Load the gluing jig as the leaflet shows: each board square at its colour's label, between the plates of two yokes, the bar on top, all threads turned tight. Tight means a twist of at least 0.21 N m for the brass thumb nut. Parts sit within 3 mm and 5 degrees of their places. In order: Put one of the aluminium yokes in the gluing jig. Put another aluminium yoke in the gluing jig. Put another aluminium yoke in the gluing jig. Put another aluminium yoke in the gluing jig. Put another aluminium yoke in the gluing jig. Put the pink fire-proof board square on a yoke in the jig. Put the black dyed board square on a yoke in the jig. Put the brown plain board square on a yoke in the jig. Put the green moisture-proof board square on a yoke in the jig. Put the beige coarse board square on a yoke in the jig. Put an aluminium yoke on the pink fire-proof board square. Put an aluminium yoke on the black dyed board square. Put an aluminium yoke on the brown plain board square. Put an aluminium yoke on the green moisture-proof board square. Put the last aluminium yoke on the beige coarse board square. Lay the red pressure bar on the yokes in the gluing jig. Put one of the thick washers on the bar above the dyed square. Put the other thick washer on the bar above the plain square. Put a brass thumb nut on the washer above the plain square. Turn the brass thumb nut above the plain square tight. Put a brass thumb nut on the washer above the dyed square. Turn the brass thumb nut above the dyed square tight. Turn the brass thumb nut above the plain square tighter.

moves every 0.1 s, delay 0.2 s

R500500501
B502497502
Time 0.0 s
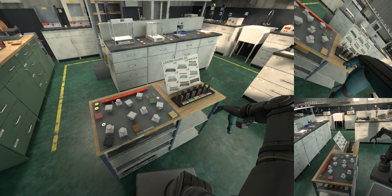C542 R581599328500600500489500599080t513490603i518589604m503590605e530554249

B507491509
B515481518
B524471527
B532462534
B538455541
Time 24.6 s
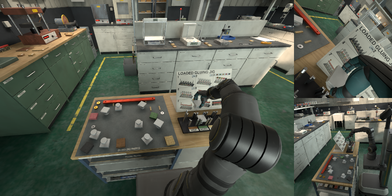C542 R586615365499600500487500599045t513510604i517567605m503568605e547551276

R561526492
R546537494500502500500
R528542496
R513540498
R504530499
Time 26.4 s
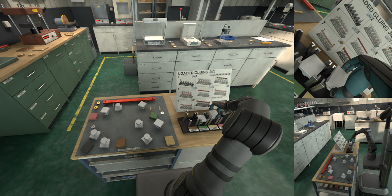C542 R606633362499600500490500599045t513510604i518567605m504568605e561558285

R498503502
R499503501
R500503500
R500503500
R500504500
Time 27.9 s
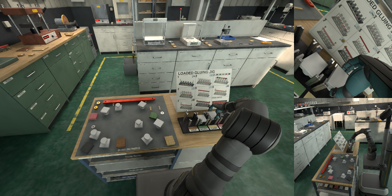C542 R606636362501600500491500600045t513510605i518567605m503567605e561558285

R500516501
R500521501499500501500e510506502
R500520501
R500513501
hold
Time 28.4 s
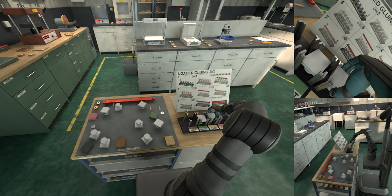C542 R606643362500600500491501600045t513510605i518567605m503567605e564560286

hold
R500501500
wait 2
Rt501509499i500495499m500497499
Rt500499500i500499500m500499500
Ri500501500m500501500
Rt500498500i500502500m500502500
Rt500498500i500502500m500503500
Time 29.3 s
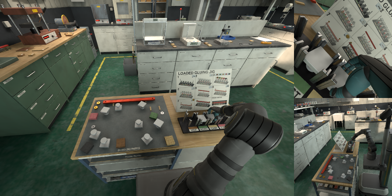C542 R606644362500600500491501600048t513508604i518568605m503568605e564560286

Rt500498500i500503500m500503500
Rt500497500i500505500m500504500
Rt500498500i500504500
Rt500499500
Rm501501500
R500494501
R500484501
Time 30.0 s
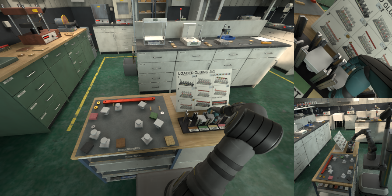C542 R606644362500600500491500600056t513505604i518574605m503573605e564560286

R495471502
R487458505500501500500
R474455510500503500500
R460459517500505501500
R449468522500507501500
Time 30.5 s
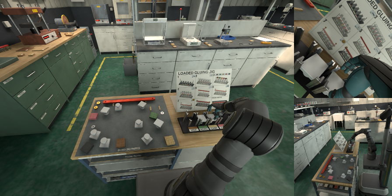C542 R603632364501600500492500600056t513505604i518574605m504574605e559557284

R442474527500508500500
R440479529500509500500
R439482530500510500500
R438485529500511500500
R437487528500512500500
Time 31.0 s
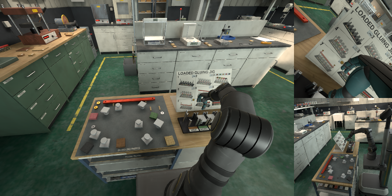C542 R581621374500600499503501600056t513505604i518574605m504574605e548552281

R436488527501512500500
R436490525501512501500
R434492523501512501500
R434494520500513501500
R432497518500513500500
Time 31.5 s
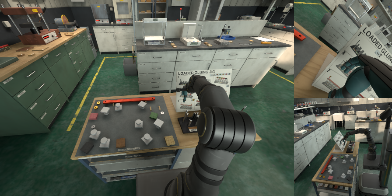C542 R555617384500600500520500598056t513505604i518574605m504574605e540552283

R432498515500513500500
R432501513501513500500
R432504510501512500500
R432508509501512500500
R432512508500511500500
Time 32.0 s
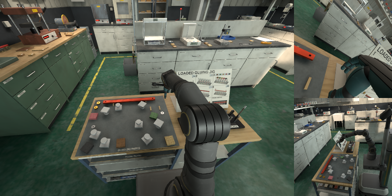C542 R527616390500600500537500593056t513505604i518574605m504574605e531554289

R434517507500511500500
R436523507500510500500
R443532507500509500500
R452541507500508501500
R465544506
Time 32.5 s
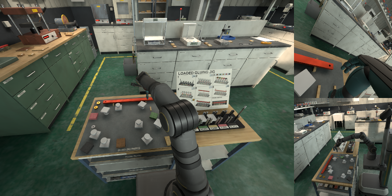C542 R497625394500600500552500586056t513505604i518574605m504574605e518562298

R479540504501503501500
R490529502
R497516501
R500506501500500500500
hold
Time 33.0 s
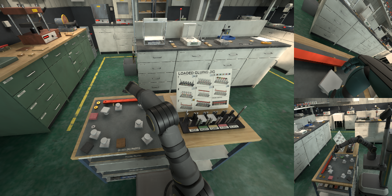C542 R490638395500600500555500584056t513505604i518574605m504574605e511570303

R501500500
hold
hold
hold
R502499500
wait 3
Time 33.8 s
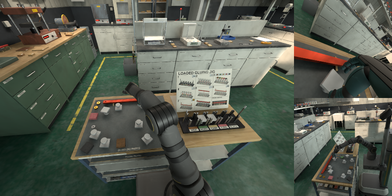C542 R490639395500600500555500584056t513505604i518574605m504574605e511570304

hold
R500507499
R500514499
R500519499
R500518500
R501512500
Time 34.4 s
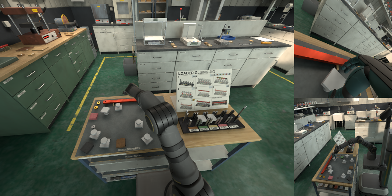C542 R490643395500600500555500584056t513505604i518574605m504574605e511571304

hold
hold
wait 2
R500499500t500505500i500495500m500495500
hold
Rt500505500m500495500
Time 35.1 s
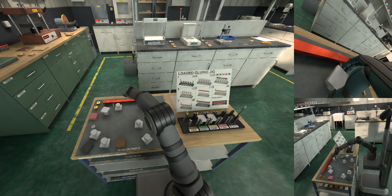C542 R490645395500600500555500584052t513507604i518571605m504571605e510572305

Rt500505500i500495500m500495500
Rt499500500i500499500m500500501
Rt500506500i500497500m500499500
Rt501513499i500493499m500497499
Rt501518498i500490499m500495499
R503494500m500495499
R507485499t501517498i500489499m500493499
R518476496500499500500
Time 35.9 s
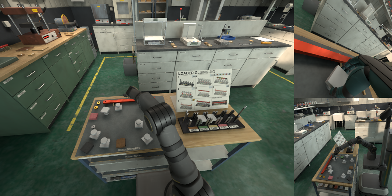C542 R490645395500600500555500584045t513511605i518568605m504569605e510572305

R535471492500497500500
R552472488500495500500
R563475485500493500500
R568480484500491500500
R569483483500490500500
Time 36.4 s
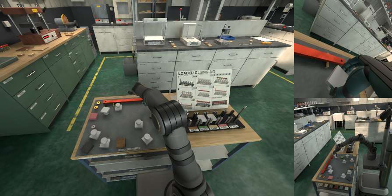C542 R507634391500600500550500587045t513510605i518568605m504568605e519562298

R570485483500489500500
R570487483500489500500
R571488484499489500500
R570490484499488500500
R571490484499488500500
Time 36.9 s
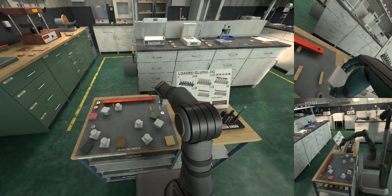C542 R533629385500600500537500593045t513510605i518568605m504568605e532553286

R571491483500487500500
R571491484500487500500
R571493483500487499500
R571493484500487499500
R571494484500487499500
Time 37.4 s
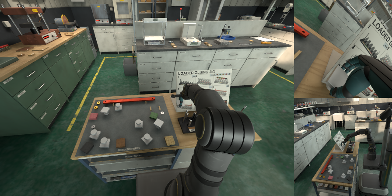C542 R561626378499600500520500598045t513510605i518568605m504568605e541551281

R571495484500488500500
R571495484500488500500
R570496483500489500500
R570497483500489500500
R570499483500490500500
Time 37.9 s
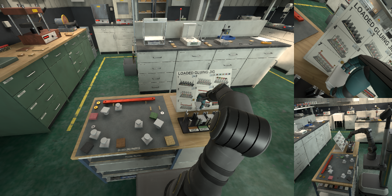C542 R590624371500600500503500600045t513510605i518568605m504568605e552554283

R571501483500491500500
R566506485500493499500t502518498i499489499
R556513487500495499500
R539520491
R522526495
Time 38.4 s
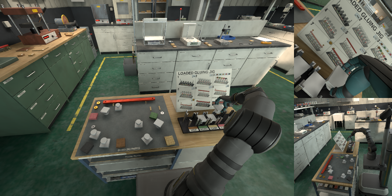C542 R618625365500600500491500600045t513510605i518568606m504568605e567562287

R509524498
hold
hold
hold
hold
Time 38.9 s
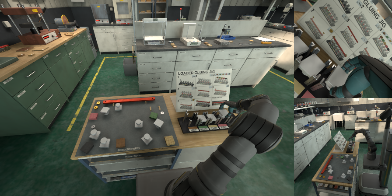C542 R624633363500600500490500600045t514511605i517568606m504568605e572566289

hold
hold
R499500501t500517497
R498500501
hold
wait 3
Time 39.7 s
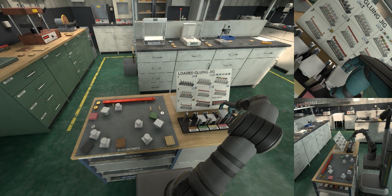C542 R623633364500600500490500600045t513510605i517568606m504568605e571566289

R500501501500499501500
R500503501
R500505501
R500505501
R500504500
R500504500
hold
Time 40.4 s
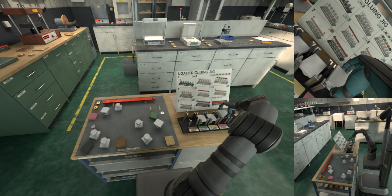C542 R623635364499600500490500599045t513510605i517568606m504568605e572567289

hold
R499501500
hold
hold
R500499501
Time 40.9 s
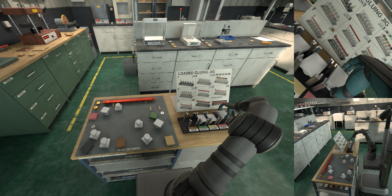C542 R623636364499600500490500599045t513510605i517568606m504568605e572567289

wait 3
R500507500
R500515500
R500521500500500501500
R500520500
R500514500
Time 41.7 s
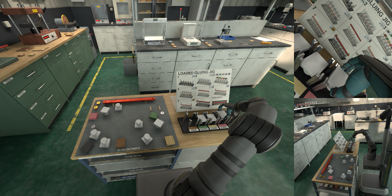C542 R623639364499600500489500599045t513510605i517568606m504568605e573568290

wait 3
Rt500509499i500495499m500497499
Rt500499500i500499500m500499500
Ri500501500m500501500
Rt500499500i500502500m500502500
Rt500499500i500502500m500503500
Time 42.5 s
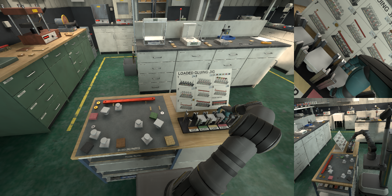C542 R623643364498600500489500599049t513508605i518570606m504570605e574569290

Rt500498500i500503500m500503500
Rt500496500i500504500m500503500
Rt500497500
Rm500502500
hold
R500494500
R499485500
R495472500500499500500
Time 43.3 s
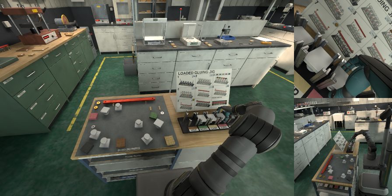C542 R623643364498600500489500599056t513505605i518574606m504574605e574569290

R486461499500498500500
R472459497500496500500
R455466495500493500500
R442476494500489500500
R435485493500486500500
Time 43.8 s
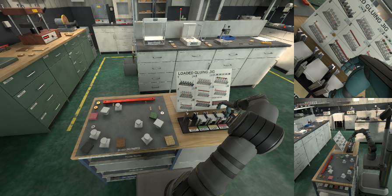C542 R616630363499600500486500599056t513505605i518574606m504574605e568562286

R432490493500484500500
R432494493500483500500
R431497493499482500500
R431499493499481500500
R431500492499481500500
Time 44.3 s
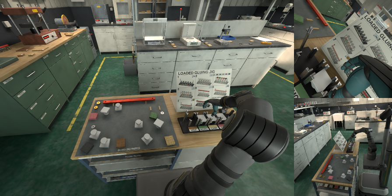C542 R589625360500600500465500594056t513505605i518574606m504574605e554553279

R431501493500480501500
R432503492500480501500
R432504493500480501500
R433506492500481500500
R433507493500482500500
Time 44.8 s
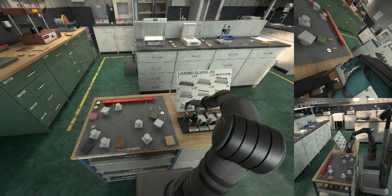C542 R561626357500600500441500580056t513505605i518574606m504574605e545550274

R433510493500483500500
R433512493499484500500
R435515493499485500500
R438518493500487500500
R448521494500490501500
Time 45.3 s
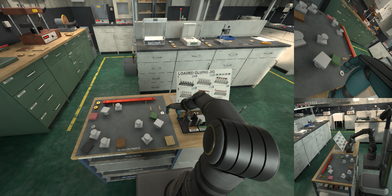C542 R533630354501600500423501564056t513505605i518574606m504574605e539549271

R463523496
R479520497
R490512499
hold
hold
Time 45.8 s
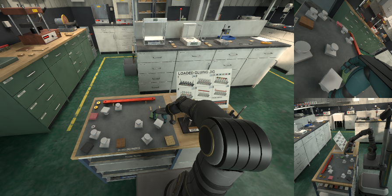C542 R518638351500600500418500557056t513505605i518574606m504574605e539549274

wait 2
R501500500
R501501500
R501508500
R500515501
R500519501
R500518500
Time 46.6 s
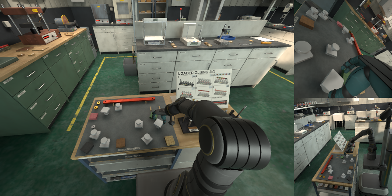C542 R518640352500600500418500557056t513505605i518574606m504574605e539550275

R500512500
hold
hold
hold
hold
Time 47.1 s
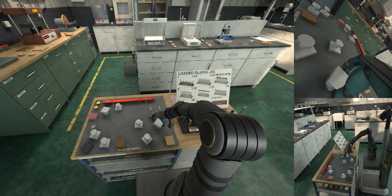C542 R518645352500600500418500557056t513505605i518574606m504574605e541550278

hold
hold
R502500500
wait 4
Rt500505500i500496500m500495500
hold
Ri500496500m500495500
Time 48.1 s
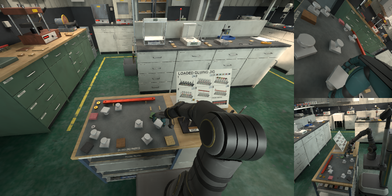C542 R518645351500600500418500557055t513505605i518573606m504573605e541550278

Rt500504500i500496500m500495500
Rt500499500i500495500m499500500
Rm500501500
Rt500506500i500498500m500498500
Rt501514499i500495499m500495499
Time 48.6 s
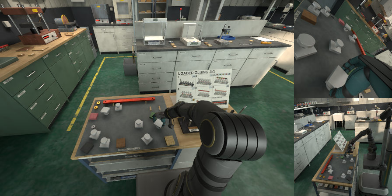C542 R518645351500600500418500557048t513507605i518568606m503569605e541550278

Rt501519498i500492499m500494499
Ri500491499
R500494501t501517498i500489499m500493499
R501484501
R503468501500502500500
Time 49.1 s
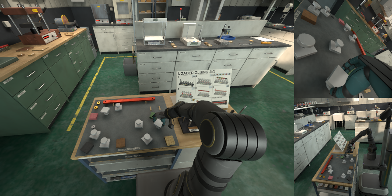C542 R518645351500600500418500557045t513510605i518568605m503568605e541550277

R508453501500504500500t501518497
R516443502500506500500
R526439503500508500500
R536442504500510500500
R546449505500511500500
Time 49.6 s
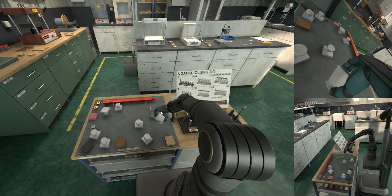C542 R522627352500600500421500562045t513510605i518568605m503568605e536549268

R554457506500512500500
R560465507499513500500
R565473508499514500500
R568480508499514500500
R569486508500514500500
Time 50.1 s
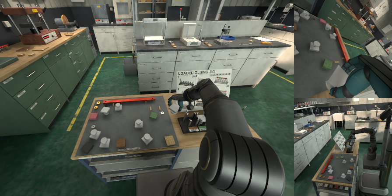C542 R544610354500600500433500574045t513510605i518568605m503568605e536548266

R570490508500515500500
R570494508500515500500
R570498508500515500500e528506517
R570502508500515499500e531508516
R570504508501515499500
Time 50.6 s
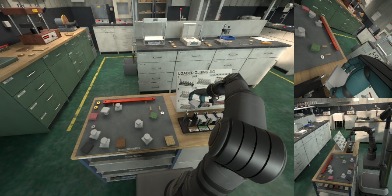C542 R572606358499600499450500586045t513510605i518568605m503568605e545550273

R570507508500515499500
R569509508500514500500
R569512508500514500500
R569514508501513500500
R568517507501513499500
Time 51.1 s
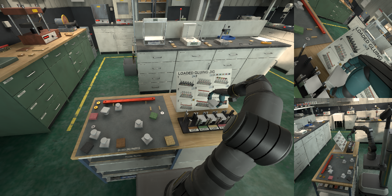C542 R601609361499600499468500595045t513510605i518568605m503568605e559556280

R567520508500512499500
R566523508500511499500
R564527508500510499500
R556533507500508499500
R543538505501506499500t500517497m501493498
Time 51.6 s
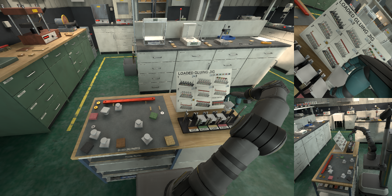C542 R629617364499600500485500599045t513510605i518568605m503568605e576570289

R528539504
R514536503
R505527502
R500516501
hold
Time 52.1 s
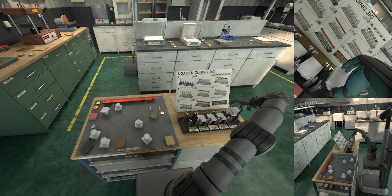C542 R641632365499600500490500599045t513510604i518568606m504568605e584582293

hold
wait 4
R499499500
hold
hold
hold
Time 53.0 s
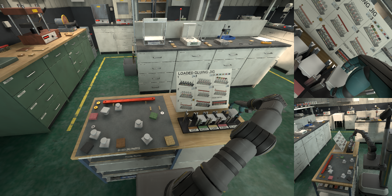C542 R640633365500600501490499599045t513510604i518568606m504568605e584582293

R499501500499500501500
R499503501
R499505501
R500505501
R500504500
R500504500t502517497i499489498m500493499
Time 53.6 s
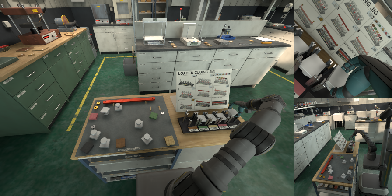C542 R640635365499600500490500599045t513510604i518568606m504568605e584583293

hold
hold
R499500500
hold
hold
hold
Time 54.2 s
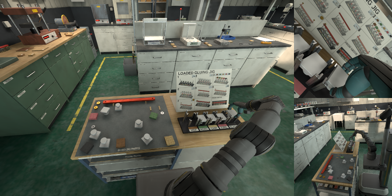C542 R640636365499600500490500599045t513510604i517567605m504568605e584583293

R500508500
R499516500500500499500
R499522500
R499520500
R500513500
hold
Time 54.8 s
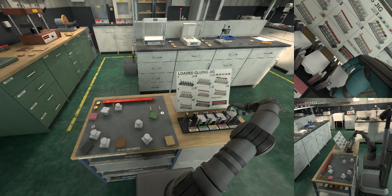C542 R640642365500600500490500599045t513510604i517567605m504568605e584583293

hold
hold
Rt500509500i500495500m500497500
Rt499500500i500499500m500499500
Rt500499500i500501500m500501500
Rt500499500i500502500m500502500
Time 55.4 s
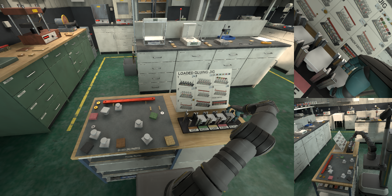C542 R640644365500600500490500599047t513509604i518568605m504568605e585584293

Rt500498500i500502500m500502500
Rt500497500i500503500m500503500
R499500501t500496500i500504500m500504500
Rt500498500
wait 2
R500494500
